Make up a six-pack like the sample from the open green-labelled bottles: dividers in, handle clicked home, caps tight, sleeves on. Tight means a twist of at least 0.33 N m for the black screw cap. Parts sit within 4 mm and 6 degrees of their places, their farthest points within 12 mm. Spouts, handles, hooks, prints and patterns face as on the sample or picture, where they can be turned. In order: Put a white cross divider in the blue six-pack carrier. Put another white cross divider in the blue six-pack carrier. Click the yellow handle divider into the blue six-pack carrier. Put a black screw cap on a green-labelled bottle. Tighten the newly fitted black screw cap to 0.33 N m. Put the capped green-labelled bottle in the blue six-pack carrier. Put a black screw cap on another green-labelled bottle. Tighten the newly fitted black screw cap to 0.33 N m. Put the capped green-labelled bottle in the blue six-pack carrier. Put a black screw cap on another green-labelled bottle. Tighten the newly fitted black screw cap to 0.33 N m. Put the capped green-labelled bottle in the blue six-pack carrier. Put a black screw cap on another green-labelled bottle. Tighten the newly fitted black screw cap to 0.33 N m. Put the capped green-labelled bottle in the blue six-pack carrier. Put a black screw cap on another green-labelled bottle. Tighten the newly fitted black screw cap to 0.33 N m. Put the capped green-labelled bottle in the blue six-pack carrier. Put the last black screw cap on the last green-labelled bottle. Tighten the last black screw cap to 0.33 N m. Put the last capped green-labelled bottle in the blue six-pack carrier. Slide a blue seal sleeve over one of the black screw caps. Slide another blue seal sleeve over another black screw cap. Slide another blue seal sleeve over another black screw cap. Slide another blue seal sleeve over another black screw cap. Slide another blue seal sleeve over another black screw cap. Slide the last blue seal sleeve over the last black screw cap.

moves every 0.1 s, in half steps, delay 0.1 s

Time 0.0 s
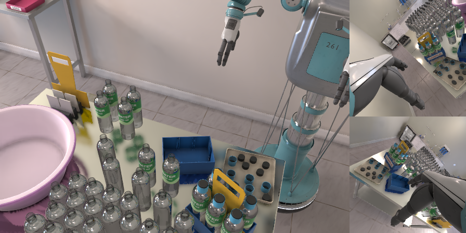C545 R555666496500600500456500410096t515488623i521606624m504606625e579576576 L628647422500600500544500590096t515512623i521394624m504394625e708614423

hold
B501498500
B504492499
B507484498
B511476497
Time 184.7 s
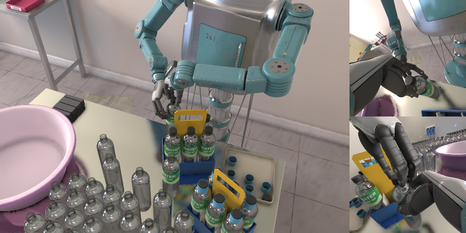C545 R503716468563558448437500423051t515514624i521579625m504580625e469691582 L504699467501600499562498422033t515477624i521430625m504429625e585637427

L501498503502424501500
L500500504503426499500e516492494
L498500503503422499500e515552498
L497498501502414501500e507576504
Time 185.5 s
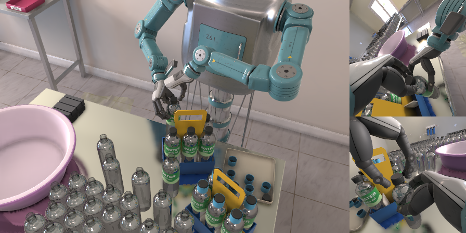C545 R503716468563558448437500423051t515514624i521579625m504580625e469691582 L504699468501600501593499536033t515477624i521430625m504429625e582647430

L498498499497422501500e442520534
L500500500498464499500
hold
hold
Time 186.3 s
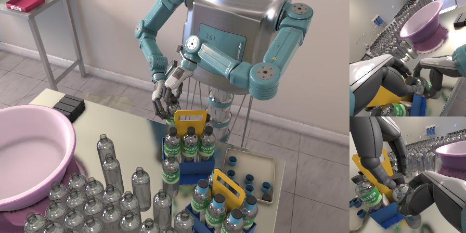C545 R503716468563558448437500423051t515514624i521579625m504580625e469691582 L503698468500600500568500573033t515477624i521430625m504429625e574650435

Li500504500m500505500
Lt500496500i500504500m500505500
Lt500501500i500504500m500505500
Lt500501500i499500500m500501500
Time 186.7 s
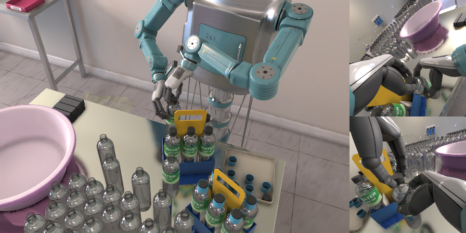C545 R503716468563558448437500423051t515514624i521579625m504580625e469691582 L504698468500600500568500573024t515473624i521434625m504435626e574650435

Lt501489497i500505498m500503498
L500500500500506500500t502478493i499512496m500506497
L502500501500538500500t503471490i499517494m500509496
L502500501498574499500t502476492i499515495m500508497e553476465
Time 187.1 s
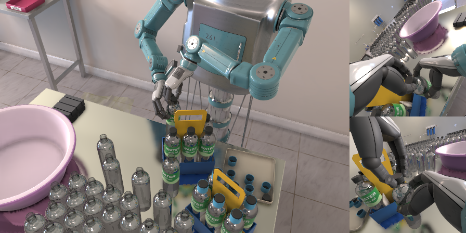C545 R503716468563558448437500423051t515514624i521579625m504580625e469691582 L504699468500600500572500570020t516471624i521436625m504436625e576649434

L503500499498592499500t500481494i500512496m501507497
L501500498500596500500t501479493i500514495m501508497
L503500499501598498500t501476491i500516494m501509496e549462475
L503500499501596498500t501474490i499517494
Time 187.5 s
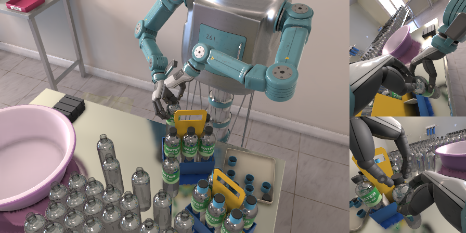C545 R503716468563558448437500423051t515514624i521579625m504580625e469691582 L504699468501600499599499512020t516471624i521436625m504436625e588642427

L500500500502588501500e511454490
L498500499502580501500
L498500496502576501500t501475491
L499500497500578500500
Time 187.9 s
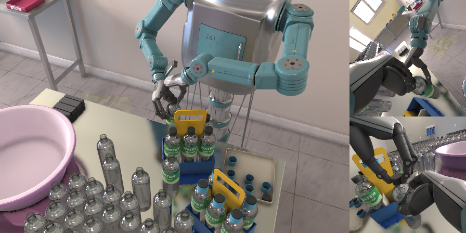C545 R503716468563558448437500423051t515514624i521580625m504580625e469691582 L504699468501600499588499452020t516471624i521436625m504436625e588637426

L498500499499578502500
L499500502502568501500
L499500502502558501500
L500500500500552500500
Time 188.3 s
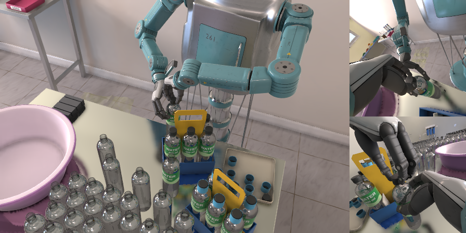C545 R503716468563558448436501423051t515514624i521580625m504580625e470692582 L504699467500600500553500415019t520471624i521436625m504437625e582643429

L500500500500552500500t495475490m501508497e461502520
L499500502500552500500
L499500502500548500500t492475491m500506498
L501500503500536500500
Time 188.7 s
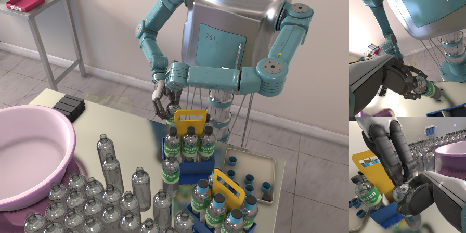C545 R503716468563558448436500423051t516514624i521579625m504580625e470692582 L504699467500600500519501402018t523470624i520435625m504438624e573644434

L502500501497524501500t490475490
L502500501497520501500
L500500500500518500500t488476490i500519493
L500500500500518500500
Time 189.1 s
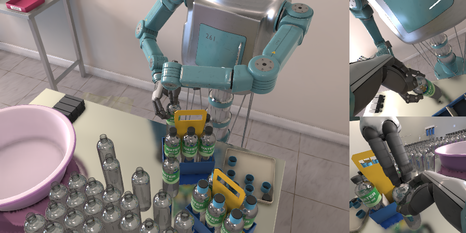C545 R503716468563558448436500423051t516514624i521579625m504579625e470692582 L504699467500600500502500400018t523469624i520435625m503438625e570644436

L500500500500518500500
L502500501500520500500t487476490m502506497
L501500503500520500500
Rt499530493i500482497 L501500503500518500500t485476490
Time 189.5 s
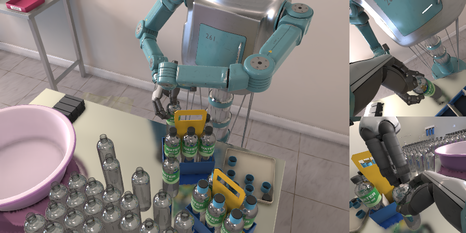C545 R503716468563558448436500423051t517513625i521579625m504579625e471692583 L504699467500600500490500401017t523469623i521435625m503438625e567644438

L500500500500518500500
L502500501500520500500
L502500501498520499500
R500498500500500500500 L500500500500498500500
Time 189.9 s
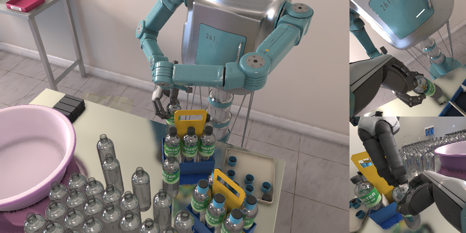C545 R503716468562558447435500424051t517513625i521579625m504579624e471692583 L504699467499600500479500402017t523469623i521435625m504439625e564644440

Rt497530493m500492499
hold
hold
hold
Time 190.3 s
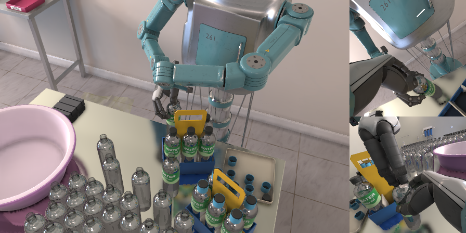C545 R503716468561558446434500425051t516513625i521579625m503579625e472693583 L504699467499600500483500402017t523469623i521435625m504438625e565644439

Lt489481493i500515495m501505498
R500500500t497522496i501487498m501494499 L502500501498502499500t494493498i500506498m501502499
Rt499508500i500496500m500498500 Lt500501500i500499500m500499500
Rt500499500i500501500m500501500 L501500503500504500500t499501500i500499500m500498500
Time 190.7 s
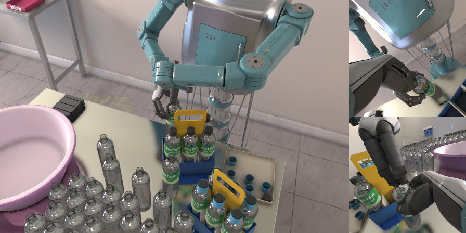C545 R503716468562558446434500424051t516513625i522579625m503579625e472692583 L504699467500600500483500401018t525469623i521434625m504438625e565644440

Rm500501500 L500500500t498502500i500499500m500497500
Rt501500500i500502500m500502500 L500500500500496500500t498502500i500498500m500497500
Rt500499500i500502500m500502500 L500500500500460500500t497505500i500495500m500494500
Rt500495499i500505500m500506500 L501500498500422500500t493510500i500493500m500491500e570502454
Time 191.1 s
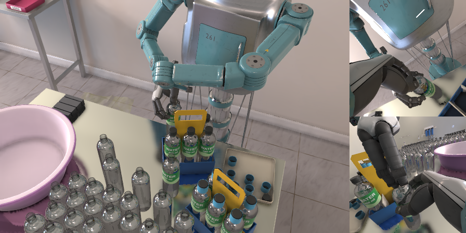C545 R503716468562558447435500424057t516510625i521582625m503581625e471692583 L504699468500600500486500401024t524472623i521432625m504435625e568644438

Rt499490499i500510500m500511500 L504500498500404500500t492509500i500495500
Ri500510500m501510500 L503498499502400501500t493506500
Rt499495500i500506500m501505500 L501498503502404501500t496502501e570478464
L501498503502410501500t499500501
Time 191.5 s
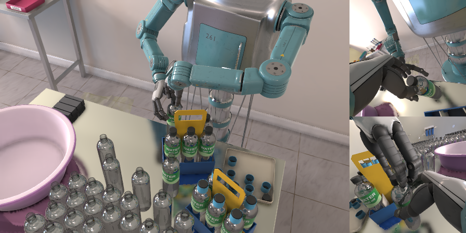C545 R503716468562558447435500424076t515501624i521592625m503592625e471692583 L504699467500600499552499415040t516482624i521426625m504426625e584642428

L502498504502416501500
Rt500501500 L502498504503420499500t500499500e528490489
L500498504503430499500e520532498
L497500501502456501500
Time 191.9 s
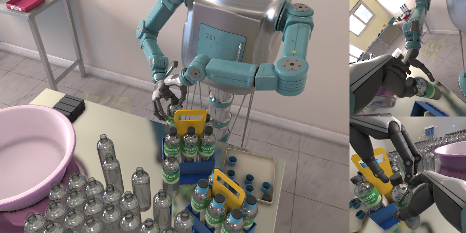C545 R503716468562558447435500424077t515501624i521593626m504592625e471692583 L505698468501600500591499459040t515481624i521426625m504426625e590641426

hold
L499500497500496500500
L500500500
hold
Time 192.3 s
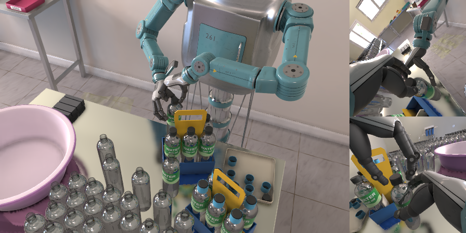C545 R503716468562558447435500424076t515501624i521593626m504592625e471692583 L504698468500600500596500472040t515481624i521426625m504426625e591642426

hold
R499500502
R494500506 L504500498t500499500
R485498512 L506500494t500494499i500503500m501501500
R471496524 Lt500498500i500502500
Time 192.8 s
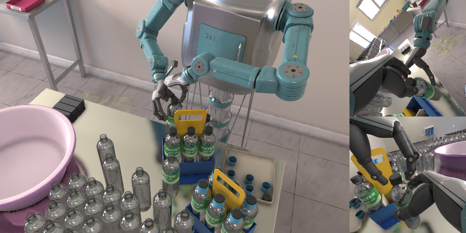C545 R502716469562558447435500424076t515501624i521593626m504592625e470691584 L505698468500600500596500471039t516480624i521426625m504426625e591642426

R460496534 Lt500496500i500504500m500504500
R454496539 L500500500t500497500i500504500
R455496538 Li500504500m500504500
R466498528 Lt499497500i500504500m500504500
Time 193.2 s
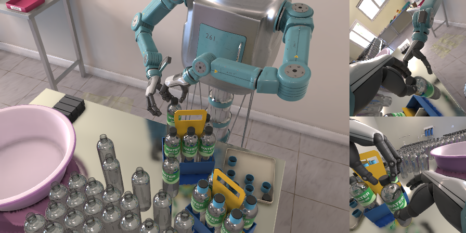C545 R494715476562558447435500424076t515501624i521593626m504592625e463682592 L505698467500600500596500471030t516476624i521431625m504430625e592642426

R479498518 Lt499497500i500504500m500504500
R490498508 Lt500497500i500504500m500504500
R498500503 Lt500497500i501500500m500504500
Lt500499500i500501500m500499500
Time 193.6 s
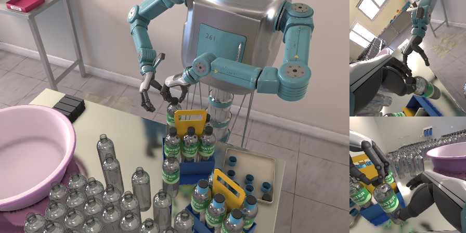C545 R490714479562558447435500424076t515501624i521593626m504592625e461678594 L505698467500600500596500471024t515473624i521434625m504434625e592642426

Lt501491498i500506498m500502499
L500498500t501485496i499511497m500504498
L500494500
L500484500499500502500t501486496i499510497m500505498
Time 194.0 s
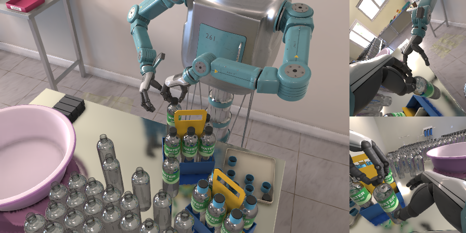C545 R490714479562558447435500424076t515501624i521593626m504592625e461678594 L505698467500600500596500471021t515471624i521436625m504434625e592642426

L501474498t502484495i499511496m501506498
L504458498t502482494i500513496m501507498
L509442494500502500500t502480494i500514496
L515430488500504500500
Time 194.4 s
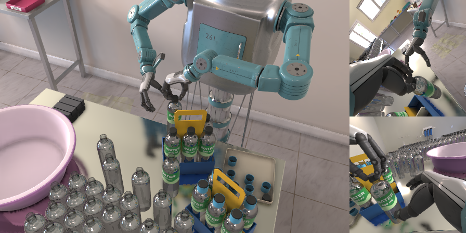C545 R490714479562558447435500424076t515501624i521593626m504592625e461678594 L506692467500600500596500471020t515471624i522436625m504435625e593638425

L518424479m500507497
L525424468500502500500
L529430459
L529442450501502498500
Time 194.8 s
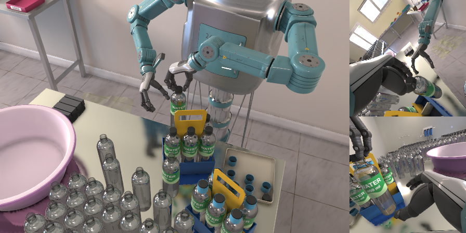C545 R490714479562558447435500424076t515501624i521593626m504592625e461678594 L510677462499600500595501469020t515471624i522436625m504435625e600630423

L525456445500504500500
L521474445
L517488451
L512496463
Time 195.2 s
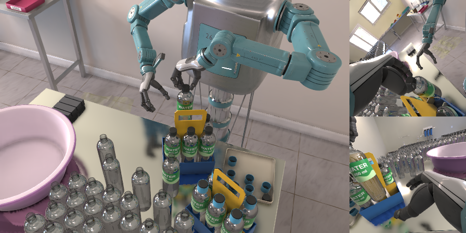C545 R490714479562558447435500424076t515501624i521593626m504592625e461678594 L515670450499600500595501468020t515471624i522436625m504435625e608629422

L508500472e514494500
L504500483e510496499
L501498491e500498500
L502498497
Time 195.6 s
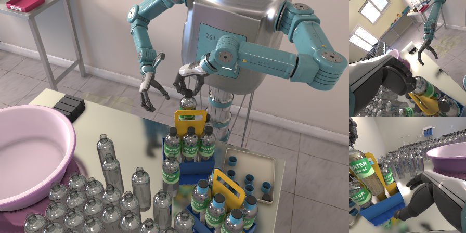C545 R490714479562558447435500424076t515501624i521593626m504592625e461679594 L517670445499600500595501468020t515471624i522436625m504435625e609629422

hold
hold
hold
hold
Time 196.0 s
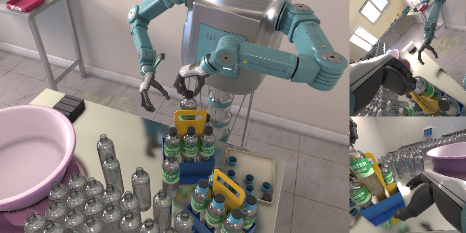C545 R490714479562558447435500424076t515501624i521593626m504592625e461679594 L517670445499600500595500468020t515471624i522436625m504435625e610629422

L501502498
L504508498
L508514495
L508518495
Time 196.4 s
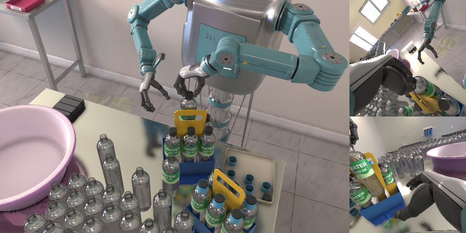C545 R490714479562558447435500424076t515501624i521593626m504592625e461679594 L518671444499600500595500468020t515471624i522436625m504435625e611630422

L504522493
L502526494
L500530496
L501534498
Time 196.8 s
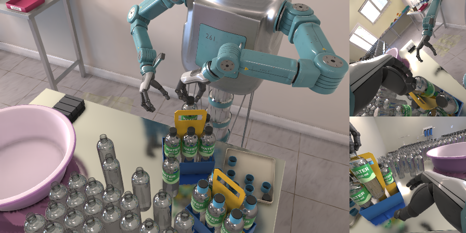C545 R490714479562558447435500424076t515501624i521593626m504592625e461679594 L518677443499600500595500468020t515471624i522436625m504435625e612633422

L500542500
L499550502
L501554503
L501554503e501522503
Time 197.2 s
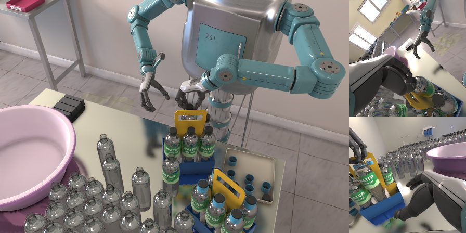C545 R490714479562558447435500424076t515501624i521593626m504592625e461679594 L518687443500600500595500468020t515471624i522436625m504435625e612639423

L499542502e499514502
L500528500
L500518500
L500516500t502485495i499510496m500505498
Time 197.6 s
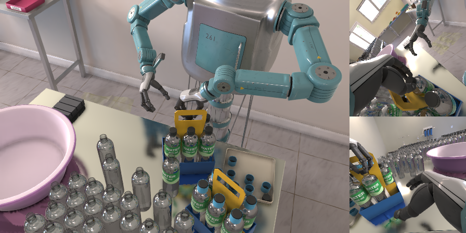C545 R490714479562558447435500424076t515501624i521593626m504592625e461679594 L518696443500600500595500468020t515471624i522436625m504435625e611642423

L500508500500502500500t501495499i499504499m500502500
Lt500501500i500499500m500499500
Lt500501500i500499500m500498500
Lt500501500i500498500m500498500
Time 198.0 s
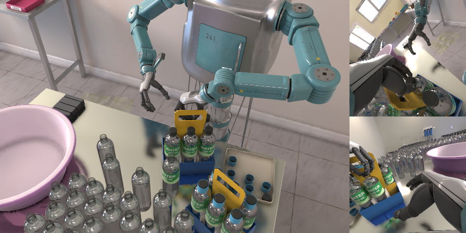C545 R490714479562558447435500424076t515501624i521593626m504592625e461679594 L518697443499600500594501467023t516473624i522435625m504434625e611642423

Lt500502500i500498500m500497500
Lt500505500i500493500m500494500
Lt500506500m500496500
hold
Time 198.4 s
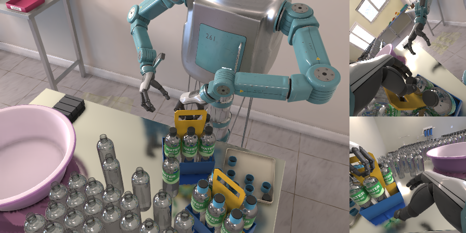C545 R490714479562558447435500424076t515501624i521593626m504592625e461679594 L518697443499600500594500467032t515476624i522430625m504429625e611642423

R499498497t500504501i500498500m500497501 L500498500t500501500i499499500m500499500
R499496490502498504500t500510501i500492500m500491501 L500488500
R501490477505496508500t500513500i500488500m500488500 L503474502
R501478453506494513500i500489500m500488500 L517460506
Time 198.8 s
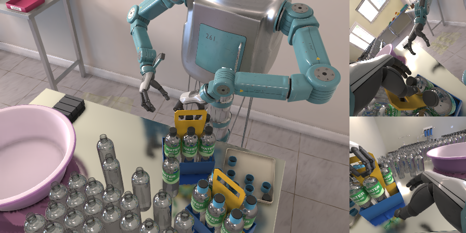C545 R490714478562559449436500423065t515507625i521587626m504586626e459679591 L518696443499600500594500467036t515479624i521428625m504428625e612641423

R502470433509492520500t500509500i500489500m500495500 L538452510
R503462417513490525500t500502500i500495500m500495500 L564462508500502500500
R504458408516488527500t500502500i500496500m500496500 L586482503501504498500
R505454403517486530500t500499500i500499500m500499500e479498361 L598502491
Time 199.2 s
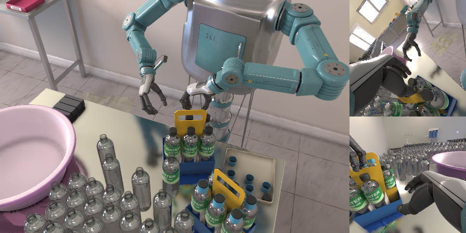C545 R490708463555572457441497419045t515516625i521576626m504577626e455683570 L528687445499600499594500466036t516479624i521428625m504428625e624638424

R505452403515486529500t500506499i500495499m500498499e486486358 L603516483
R506452404515488529500t500502500i500499500m500499500 L603526473500502500500
R508452406515488529500t500505500i500497500m500497500 L598534465
R511452405515488529500t500500501i500502500m500499500 L587542453e575498538
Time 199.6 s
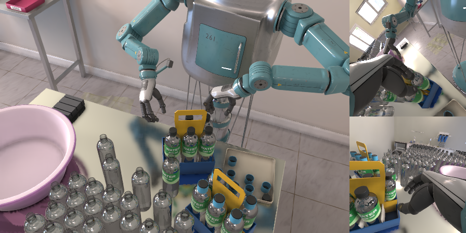C545 R491699443542586471450495413040t515519624i521573625m504575625e454679540 L550691441499600500594501465036t516479624i521428625m504428625e646638431

R514456404515486529500t500499500 L578550445
R519462403515486529500t500499500i500502500m500501500 L565556435
R526468403513488527500 L557562429501502498500
R533476403512488529500 L552564426
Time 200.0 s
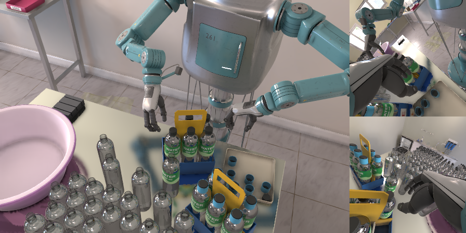C545 R493691424525596486460497408040t515519625i521574625m504574625e462667513 L566702428499600500593501465036t516479624i521428625m504428625e654640437

R538482403512488529500 L550564425
R538486410512488526500 L550562425
R535490423511490524500e581428428 L549562427
R525496445508494517500e564440451 L547564426
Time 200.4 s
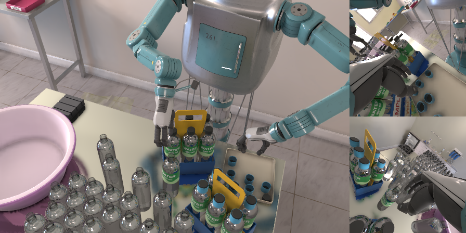C545 R500687405507600497469499405040t515519625i521575625m504574625e479652494 L576716413500600501593501464036t516479624i521428625m504428625e653644437

R513496465504496509500e542460472 L547564426497502501500
R504498483 L544558431
L541552439e464524486
R500502500 L531538456
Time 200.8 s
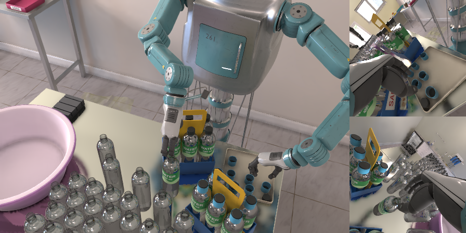C545 R503686398500600500472500404040t515519625i521575625m504574625e485646490 L586729398499600501593501463036t516479624i521428625m504428625e647650434

L519524470
L509512487
hold
hold
